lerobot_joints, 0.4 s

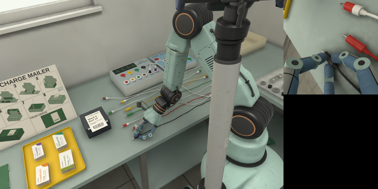R joints -16 30 138 105 42 5, 289 268 13, 3 70 -71, -3 -71 -71, 12, tips 0 -17 147, 12 2 145, -12 3 145. Torso joints 269. Base. Camera -252 528 785, 67 -36 -65, -52 -85 -6
{"j1.pos": -16.1, "j2.pos": 30.5, "j3.pos": 137.7, "j4.pos": 104.6, "j5.pos": 41.5, "j6.pos": 4.9, "grip.pos": 8, "thumb_x.pos": 0.0, "thumb_y.pos": -17.4, "thumb_z.pos": 146.7, "index_x.pos": 12.1, "index_y.pos": 2.5, "index_z.pos": 145.3, "middle_x.pos": -11.7, "middle_y.pos": 2.6, "middle_z.pos": 145.3, "t1.pos": 269.0, "forward.pos": 0.0, "left.pos": 0.0, "turn_left.pos": 0.0}

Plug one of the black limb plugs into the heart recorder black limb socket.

{"j1.pos": -16.4, "j2.pos": 30.9, "j3.pos": 137.5, "j4.pos": 105.1, "j5.pos": 41.6, "j6.pos": 4.5, "grip.pos": 0, "thumb_x.pos": 0.0, "thumb_y.pos": -17.6, "thumb_z.pos": 147.3, "index_x.pos": -3.4, "index_y.pos": 0.5, "index_z.pos": 137.2, "middle_x.pos": 2.7, "middle_y.pos": 1.1, "middle_z.pos": 137.9, "t1.pos": 268.9, "forward.pos": 0.0, "left.pos": -0.1, "turn_left.pos": 0.0}
